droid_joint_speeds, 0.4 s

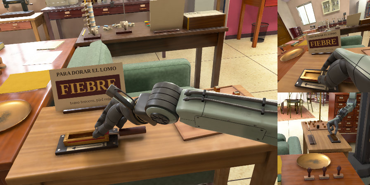R joints -52 6 83 -26 -39 94, 492 488 826, 13 71 -69, 98 -20 -2, 9, tips 20 35 149, 22 72 150, 9 54 75, -13 52 67. Torso joints 696. Camera -24 452 1213, 86 -15 -49, -21 -98 -7

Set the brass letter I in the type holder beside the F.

[0.00, -0.01, 0.09, 0.04, -0.07, -0.05, 0.82, -0.001, -0.023, 0.001, -0.003, 0.030, 0.000, 0.000, 0.000, 0.005, 0.000, -0.005, 0.012, 0.000]
